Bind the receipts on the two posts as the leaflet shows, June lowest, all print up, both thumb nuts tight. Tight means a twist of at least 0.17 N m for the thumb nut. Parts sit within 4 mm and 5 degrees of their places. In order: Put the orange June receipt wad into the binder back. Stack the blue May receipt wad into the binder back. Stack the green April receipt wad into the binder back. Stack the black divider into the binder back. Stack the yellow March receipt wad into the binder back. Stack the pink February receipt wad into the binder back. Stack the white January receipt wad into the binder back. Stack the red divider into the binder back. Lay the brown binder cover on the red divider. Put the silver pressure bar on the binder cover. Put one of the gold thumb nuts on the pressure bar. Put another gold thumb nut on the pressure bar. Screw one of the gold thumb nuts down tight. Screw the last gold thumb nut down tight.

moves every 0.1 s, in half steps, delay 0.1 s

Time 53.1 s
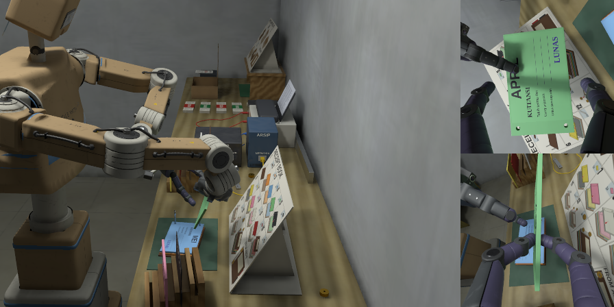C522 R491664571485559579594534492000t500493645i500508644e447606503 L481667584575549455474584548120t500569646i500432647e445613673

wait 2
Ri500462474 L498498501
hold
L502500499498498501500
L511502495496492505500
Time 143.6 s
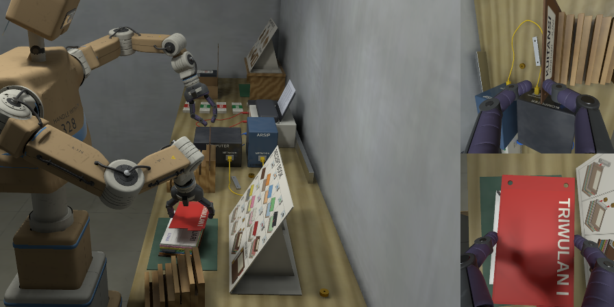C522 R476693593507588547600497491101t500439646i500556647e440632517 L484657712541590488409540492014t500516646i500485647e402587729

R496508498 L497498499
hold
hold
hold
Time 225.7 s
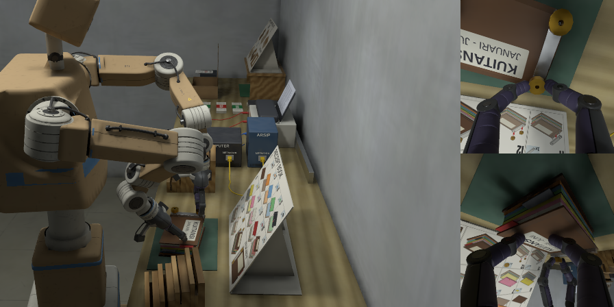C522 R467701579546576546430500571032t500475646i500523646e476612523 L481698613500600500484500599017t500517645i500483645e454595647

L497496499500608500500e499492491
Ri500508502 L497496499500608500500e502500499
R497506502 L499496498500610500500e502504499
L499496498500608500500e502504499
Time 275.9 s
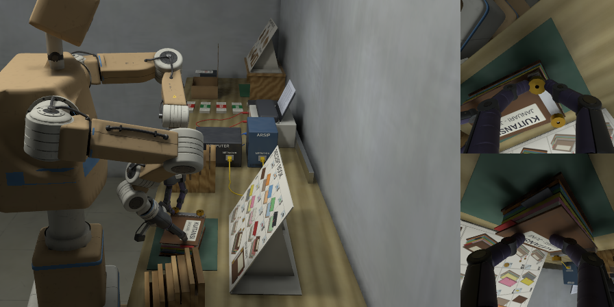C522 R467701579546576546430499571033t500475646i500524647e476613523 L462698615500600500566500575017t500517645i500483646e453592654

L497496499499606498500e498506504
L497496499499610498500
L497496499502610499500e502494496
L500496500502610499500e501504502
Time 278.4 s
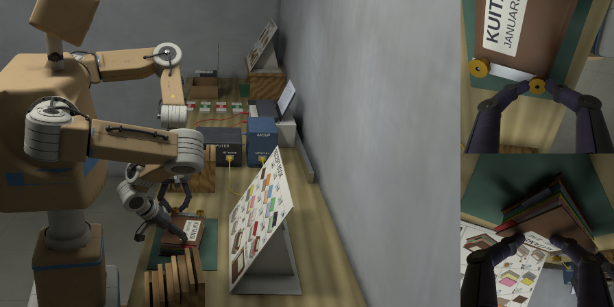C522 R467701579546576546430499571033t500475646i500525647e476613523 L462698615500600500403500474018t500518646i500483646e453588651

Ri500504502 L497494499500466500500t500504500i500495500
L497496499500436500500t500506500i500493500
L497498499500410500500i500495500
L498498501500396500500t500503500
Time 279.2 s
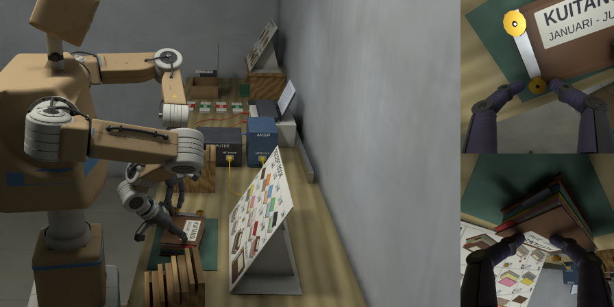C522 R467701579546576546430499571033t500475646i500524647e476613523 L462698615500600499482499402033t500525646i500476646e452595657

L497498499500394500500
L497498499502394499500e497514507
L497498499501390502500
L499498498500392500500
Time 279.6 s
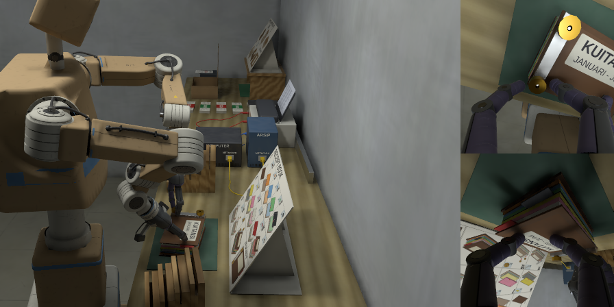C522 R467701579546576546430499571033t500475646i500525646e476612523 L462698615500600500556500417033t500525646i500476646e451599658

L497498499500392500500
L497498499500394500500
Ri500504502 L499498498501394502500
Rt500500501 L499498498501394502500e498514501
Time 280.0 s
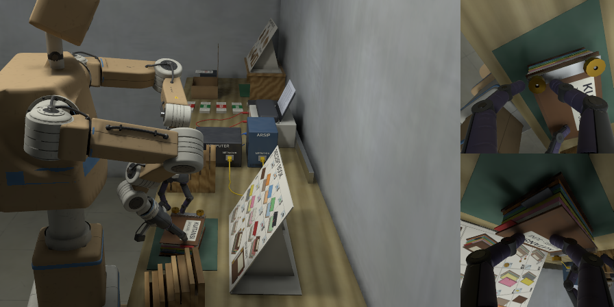C522 R467701579546576546430499571033t500475646i500525646e476612523 L462698615500600499596500472033t500525646i500476646e451603660

L499498498500392500500e502498496
L497498499502394499500
L497496499500394500500e500502500
L497498499500390500500e500498500
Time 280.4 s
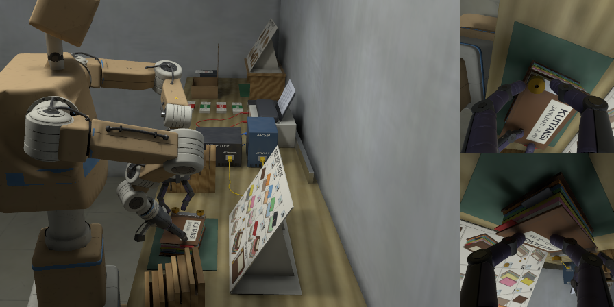C522 R467701579546576546430499571033t500475646i500525647e476613523 L462698614500600500583500555033t500525646i500476646e451604660

L498498501500392500500
Rt500499500 L499498498500392500500e500498500
L497498499500392500500e502494496
L499496498500394500500
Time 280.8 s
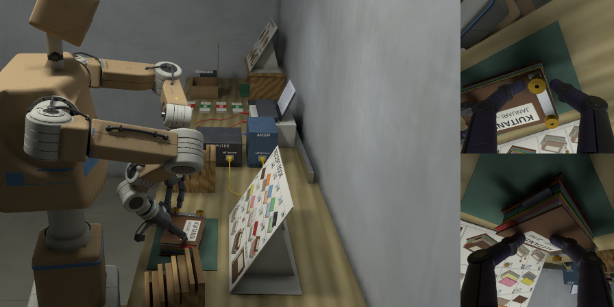C522 R467701579546576546430500571033t500475646i500525647e476613523 L462698615500600500528500596033t500525646i500476646e450604660

Ri500504501 L499496498500394500500e499498503
L498498501500394500500
L497498499500392500500e500502500
L497498499500392500500e502494496
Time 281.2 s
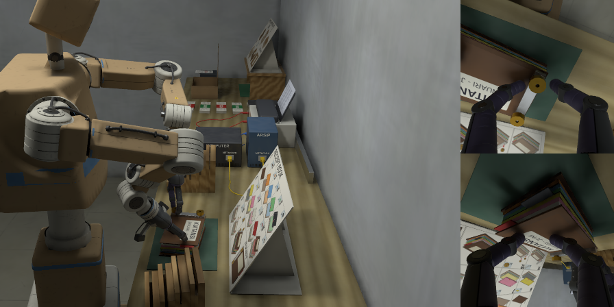C522 R467701579546576546430499571033t500475646i500525647e476613523 L462698615500600500444500583033t500525646i500476646e451605660

L499496498500394500500
L500498500500392500500
L498498501500398500500
L497498499500436500500
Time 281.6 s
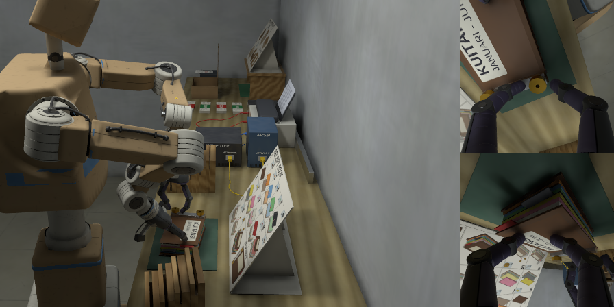C522 R467701579546576546430499571033t500475646i500525647e476613523 L462698615500600500405500530033t500525646i500476646e450605660

Le500498500
hold
L499498498500500500500
Rt500499500i500503501
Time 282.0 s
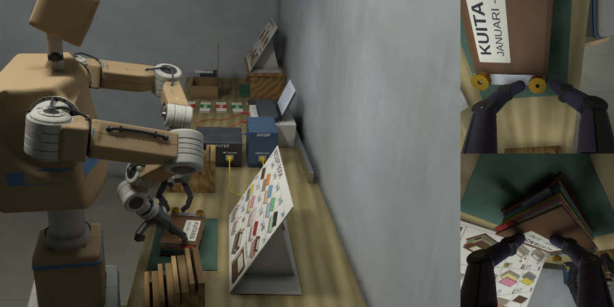C522 R467701579546576546430500571033t500475646i500525647e476613523 L462698615500600500400500502033t500525646i500476646e450606661

Lt500494500i500506500
L497498499t500498499i500503499
L497500499500502500500t500492498i500511497
Ri500503502 L497500499500504500500t500495500i500504500
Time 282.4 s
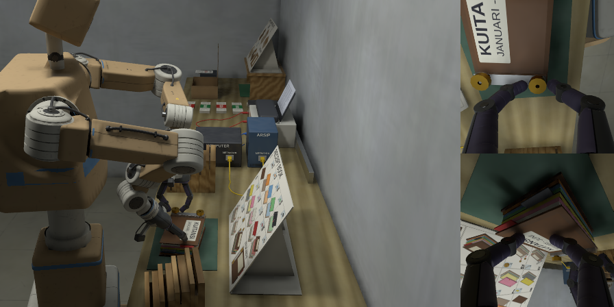C522 R467701579546576546430499571033t500475646i500525646e476613523 L462698615500600500400500502025t500521645i500480646e450606661

Lt500497501
Rt500499501 L499496498500504500500t500499500i500503500
L499498498t500492496i500514494
L499498498500504500500t500485493i500524489
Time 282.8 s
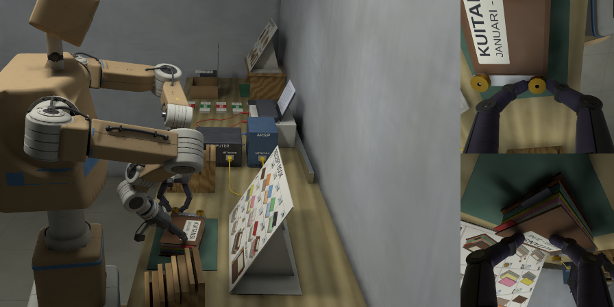C522 R467701580546576546430499571033t500475646i500524647e476613523 L462698615500600500400500504022t500520646i500481646e450606661

L497498499500514500500t500484493i500524489
Ri500504501 L497498499499550498500t500483493i500525489
L499496498499586498500
L499496498502604499500e506478491
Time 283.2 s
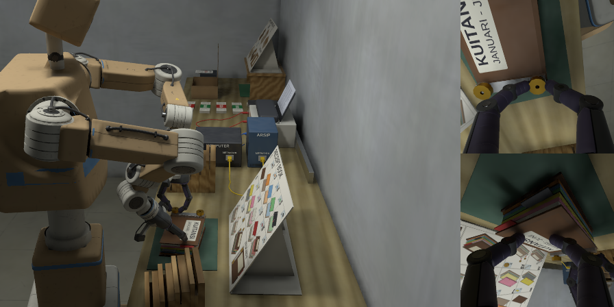C522 R467701579546576546430499571033t500475646i500524647e476613523 L462699615500600499404500529018t500518645i500483645e450606661

L497496499502606499500
L497496499500608500500
Rt500499500 L497498499500608500500
L499496498500608500500e505474489
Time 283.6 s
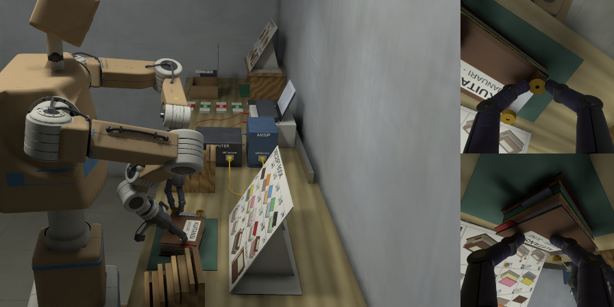C522 R467701579546576546430500571033t500475646i500525647e476613523 L462699615500600500461500592018t500518645i500483645e451601659

L499496498500610500500
L499496498500610500500
L499496498500608500500
L497498499500608500500
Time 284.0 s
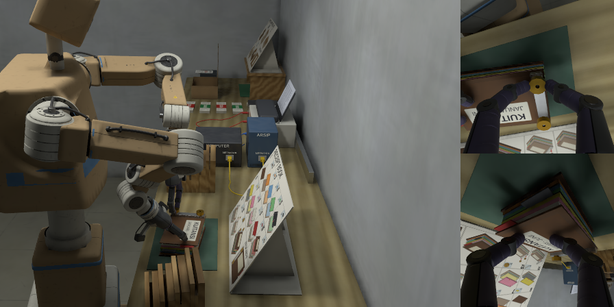C522 R467701580546576546430499571033t500475646i500525646e476613523 L462699615500600500538500593018t500518645i500483645e452597657

L497496499500610500500e504476485
L499496498502610499500
L499498498502610499500
L499496498500610500500e502498499
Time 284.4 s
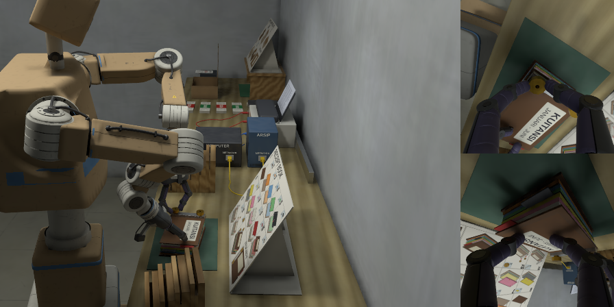C522 R467701579546576546430499571033t500475646i500525646e476613523 L462699614500600500593500538018t500518645i500483645e453593654

L498496501500610500500
L498498501500610500500e501498502
L499496498500608500500
Rt500500501 L499496498500608500500e500504500
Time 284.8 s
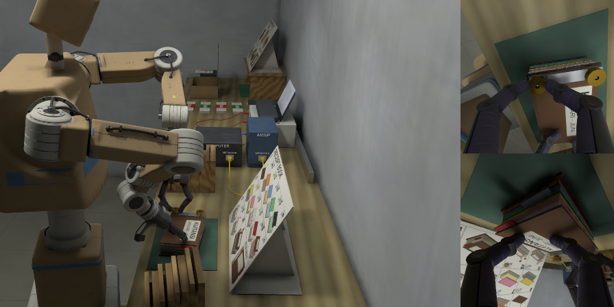C522 R467701579546576546430499571033t500475646i500525646e476613523 L462699615500600500592500460018t500518645i500483645e453592653

L499496498499608498500
L499498498499608498500e499504503
L499498498500610500500
Rt500499500 L499496498500606500500e501504504
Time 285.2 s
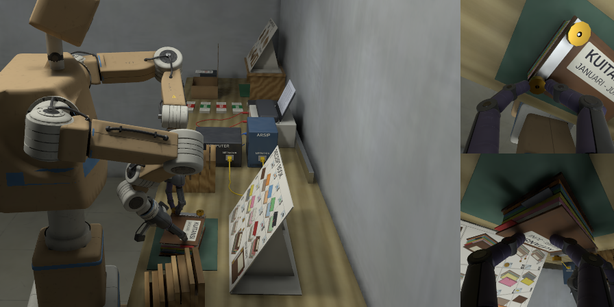C522 R467701579546576546430500571033t500475646i500525647e476613523 L462699615500600500545500411018t500518645i500483645e453592654

L499496498500610500500
L499498498500610500500e502498499
L499496498500610500500e501506504
L499496498500608500500
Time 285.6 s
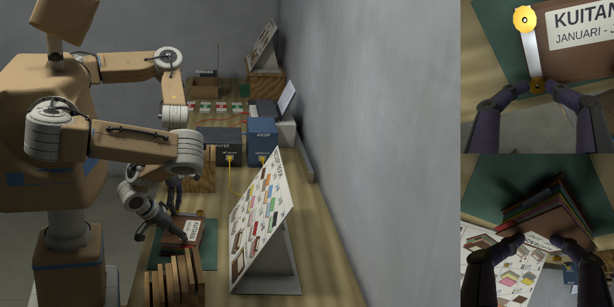C522 R467701579546576546430500571033t500475646i500525646e476613523 L462699615500600500459500409018t500517645i500483646e453592654

Ri500503502 L499498498500610500500
L499496498500608500500
L497496499500602500500
L497496499500564500500
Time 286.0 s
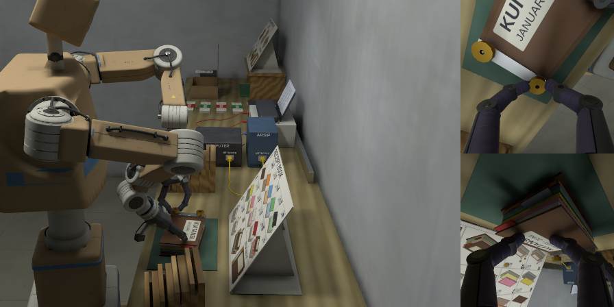C522 R467701579546576546430499571033t500475646i500524647e476613523 L462699615500600500410500456018t500518645i500483646e453590652

hold
L499498498498504501500
hold
L497496499500500500500
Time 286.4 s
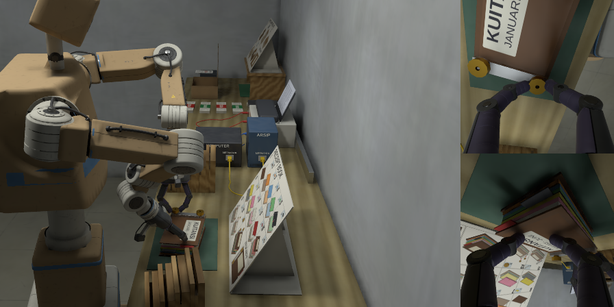C522 R467701579546576546430499571033t500475646i500524647e476613523 L462699615500600500403500474018t500518645i500483645e453589651

Ri500504501
hold
Lt500488496i500519492
L499496498500498500500t500496499i500507498
L499496498500494500500t500501500i500499500
L499496498500482500500t500503500i500497500
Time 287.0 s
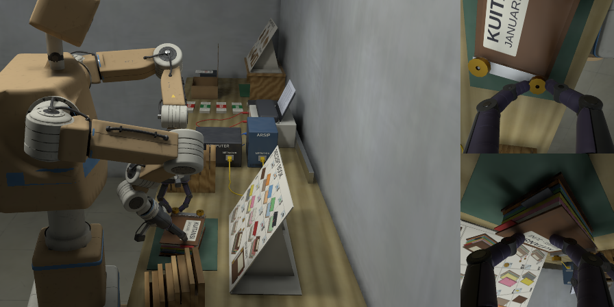C522 R467701579546576546430499571033t500475646i500525647e476613523 L462699615500600500404500473019t500519646i500483646e453589651

L497496499500466500500t500504500i500496500
L497496499500436500500
L497496499500410500500i500497500
L500498500500396500500t500502500i500497500e498516511
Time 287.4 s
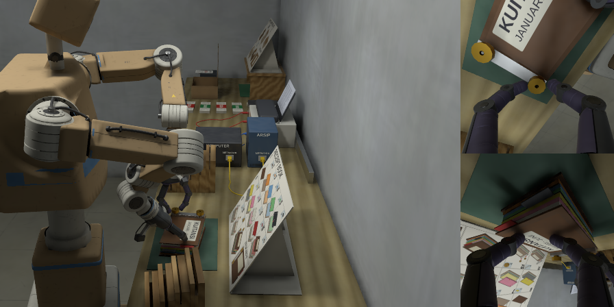C522 R467701579546576546430499571033t500475646i500525647e476613523 L462698614500600500424500435027t500523646i500479646e453591654

L498498501502392499500
L498498501502392499500t500502500
L497498499500394500500i500499501
L499498498500394500500
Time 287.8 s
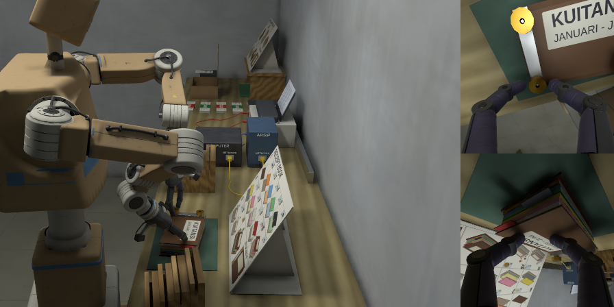C522 R467701579546576546430500571033t500475646i500525647e476613523 L462698615500600500483500401031t500524646i500476646e452594655

L499498498500394500500
L497498499500392500500
L497498499500392500500
L499498498502394499500e497514507
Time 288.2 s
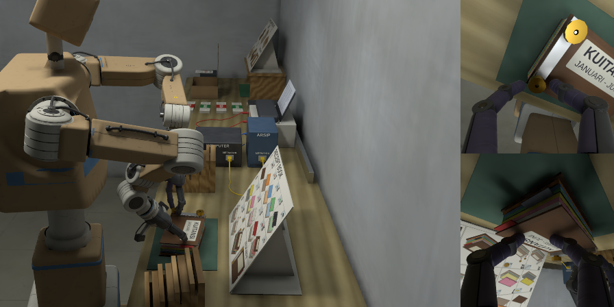C522 R467701579546576546430500571033t500475646i500525647e476613523 L462698615500600499557499418032t500525646i500476647e452599658

L499498498500394500500
L497498499501392502500
L497498499501390502500
L499498498500392500500
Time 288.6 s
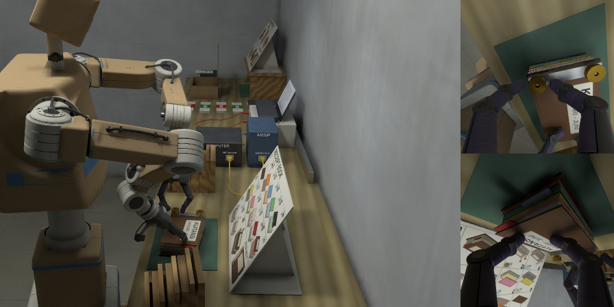C522 R467701579546576546430500571033t500475646i500525647e476613523 L462698615500600500600500493032t500525646i500476647e451604660

L499498498500394500500e500500500
Ri500503501 L497498499500396500500
L499496498502392499500e500498500
L497498499500394500500e502494496
